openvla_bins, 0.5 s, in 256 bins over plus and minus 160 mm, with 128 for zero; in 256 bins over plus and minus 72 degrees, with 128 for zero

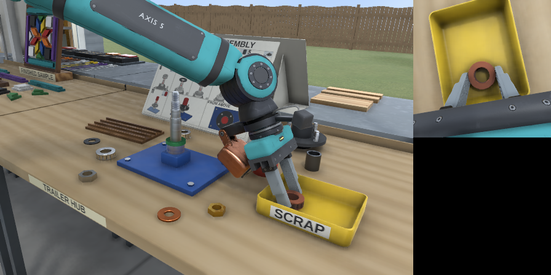R 154 107 585, 36 93 7, -57 27 -77, 46. Base. Camera 325, 3 -93 -36

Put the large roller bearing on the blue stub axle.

129 119 125 128 128 128 146 128 128 128
